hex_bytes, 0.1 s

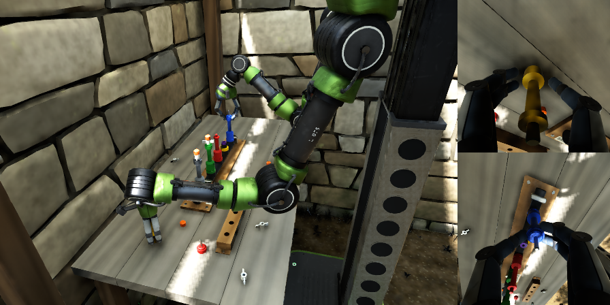R -25 508 1215, 3 100 1, 99 -3 15, 17, tips 0 -17 143, 12 17 145, -12 18 144. L -260 646 660, 0 100 0, -31 0 95, 47, tips 0 33 145, 12 -32 146, -12 -31 146. Base. Camera 1476, -2 50 87, 100 5 0

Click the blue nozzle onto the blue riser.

7F77FD7C7800800800FB58008008008008008008008008008048038048008008009E9800800800800800800800800800800800800
